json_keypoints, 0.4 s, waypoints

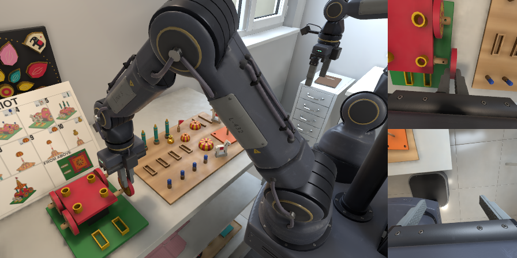R 251 -319 263, 0 0 -100, 0 -100 0, 110. L 439 360 91, 0 0 -100, 1 -100 0, 9. Base. Camera -23 580 600, 57 -59 -57, -71 -71 3
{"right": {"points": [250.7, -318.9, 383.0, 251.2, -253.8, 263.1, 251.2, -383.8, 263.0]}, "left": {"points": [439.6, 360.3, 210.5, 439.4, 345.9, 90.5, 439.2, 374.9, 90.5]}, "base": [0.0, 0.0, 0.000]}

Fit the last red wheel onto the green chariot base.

{"right": {"points": [250.9, -319.3, 382.9, 251.3, -254.3, 262.9, 251.4, -384.3, 262.8]}, "left": {"points": [440.3, 360.5, 199.9, 440.2, 351.1, 79.9, 440.0, 371.1, 80.0]}, "base": [-0.1, 0.0, 0.000]}
